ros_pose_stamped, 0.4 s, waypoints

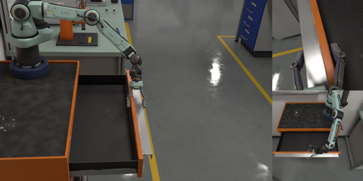R 501 172 922, 50 -54 -68, -72 -70 2, 54. Camera 1186 -715 1690, -52 67 -53, 77 64 5
pose: {position: {x: 0.5011, y: 0.1717, z: 0.9222}, orientation: {x: 0.847, y: -0.352, z: 0.363, w: 0.166}}
gripper: {position: 0.0538}

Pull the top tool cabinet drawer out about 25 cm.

pose: {position: {x: 0.5030, y: 0.1746, z: 0.9222}, orientation: {x: 0.847, y: -0.349, z: 0.371, w: 0.153}}
gripper: {position: 0.0659}
